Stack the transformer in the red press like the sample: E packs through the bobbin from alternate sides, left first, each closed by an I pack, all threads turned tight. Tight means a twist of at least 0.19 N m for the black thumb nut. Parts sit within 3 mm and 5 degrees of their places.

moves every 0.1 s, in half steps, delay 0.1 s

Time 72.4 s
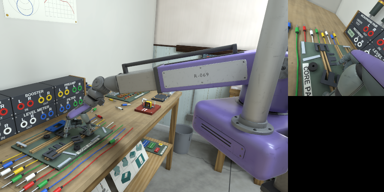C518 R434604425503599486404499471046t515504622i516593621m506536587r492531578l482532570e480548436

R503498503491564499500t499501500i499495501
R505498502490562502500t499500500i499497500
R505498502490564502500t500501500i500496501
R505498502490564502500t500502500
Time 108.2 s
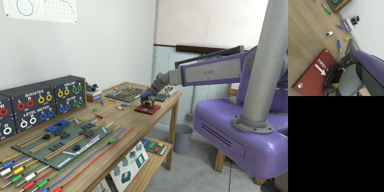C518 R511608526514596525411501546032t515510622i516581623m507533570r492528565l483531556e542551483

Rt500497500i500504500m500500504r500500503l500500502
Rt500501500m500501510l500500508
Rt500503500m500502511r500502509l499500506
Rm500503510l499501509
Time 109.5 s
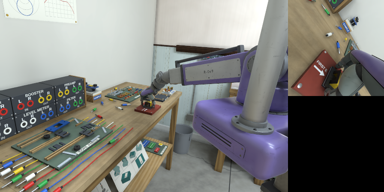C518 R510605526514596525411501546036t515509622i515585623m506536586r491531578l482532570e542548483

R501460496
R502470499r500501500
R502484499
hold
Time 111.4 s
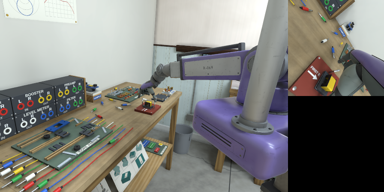C518 R509594523513596525410501543064t515491622i516603619m506536587r491532578l482533570e542539481

R444488412490468502500t500510500i500491503
R439494409487466500500t500510499i500491501
R440498407487466500500t500510493i500490494
R439498407489466500500t500511488i500490489
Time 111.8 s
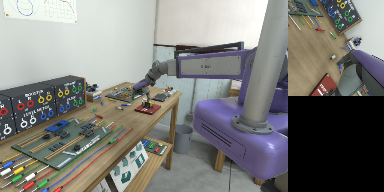C518 R498591507508597521403503525047t515502622i516593621m506536587r491532578l482533570e536536473

R440498405489466500500t500509487i501490485
R439498407487466498500t501509490i501490489
R438500406487466498500t501509493i501490494
R439500407488466496500t501510496i501490498
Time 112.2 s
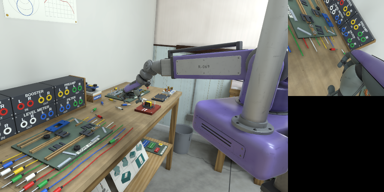C518 R485591489505599516400505502027t516515608i516579607m506536587r491532578l482533570e527535466

R438500406488466496500t501510498i501490500
R439498407488466496500t501511499i501493500
R439502407488468496500i501495499
R439506409490468495500t500500499r500499499
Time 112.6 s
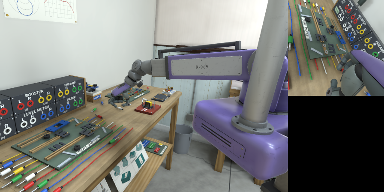C518 R472591471505599510402507479009t517528604i518567606m506536587r491532578l482533570e515535460

R445522420492472496500t500502498i501491496m500499497r500499497l501499498
R455536434492476496500t500497500i500498500m500501500r500499500l501500501
R470552451495482498500t500501501m500501501
R480560469495488498500t500502500i500499500r501500500l500500501
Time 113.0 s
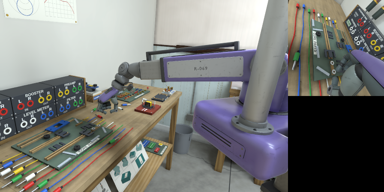C518 R460595455507600506409509460002t517531603i519561603m506536585r491531577l482532569e502538453

R490556484t501509497i502491496m500499497r500499496l501500498
R498546494t500501500i500501500m500500501r500500499l500500501
R502528499t500499501i499504502m500500501
hold
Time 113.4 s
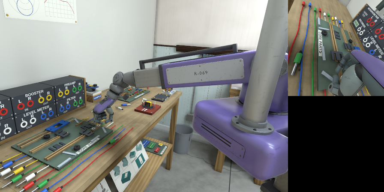C518 R457607451508600504411509455000t518535602i520557602m506536585r491531577l482532569e497547452

hold
hold
R502510499
R504522499500498500500
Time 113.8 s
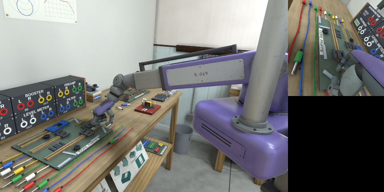C518 R457608451508600504411509455001t518533604i518563605m506536587r491531578l482532570e497549452

R504528499
R502526499
R502516499501500502500
hold
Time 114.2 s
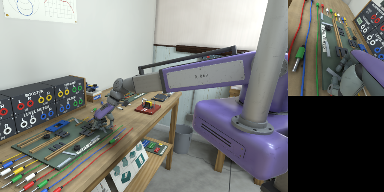C518 R457614451508600504411509455001t518533604i518562605m506536587r491531578l482532570e497553452

hold
Rt500502500i500499500
Rt500505500i501496499
hold
Ri501496500
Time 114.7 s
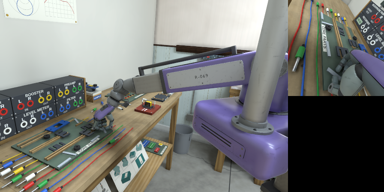C518 R457614451507600504411508455000t518536604i519560604m506536587r491531578l482532570e497554452

Rt500502500i500496500
Rt500502500i500496499
Rt500498500i500499500
Rt500501498i500498498m500499498r500500498l501500499
R502496499i500497498m500498496r500499496l502499496
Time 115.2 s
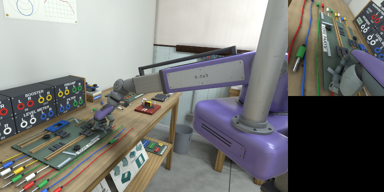C518 R458614451507600504411508455000t518538604i519556603m506536587r491531578l482532570e497554452

R502488499t500503498i501496498m500498496r500499496
R502478499t501504498m500498496r500499496l502499496
R502474499m500498496r500499496l501499496
R500472500t500504498m500499496r500499496
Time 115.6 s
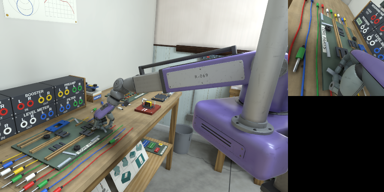C518 R458612450507600504411508455000t518537604i520556603m506534582r492530575l483531566e498552452

R501472502m500499496r500499496l501500497
R503474501m500499496r500499496
hold
R502492499m500500497r500499496l500501498
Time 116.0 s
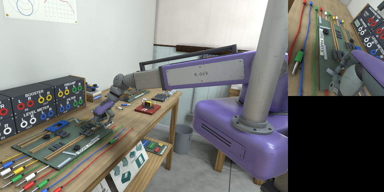C518 R458607451507600504411508455000t518538604i520555603m506532577r492529570l483530562e498548452

hold
Rm500500497r500500497
hold
R492498490497496499500
R476498475494488496500
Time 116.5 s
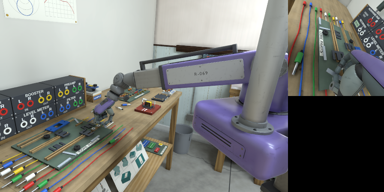C518 R458606451507600504411508455000t518538604i520555603m507532573r492528567l483531559e498547452

R453498453489476493500t500504497r500501498l501500500
R436498434485468488500
R426500425484464487500
R426500425484464485500
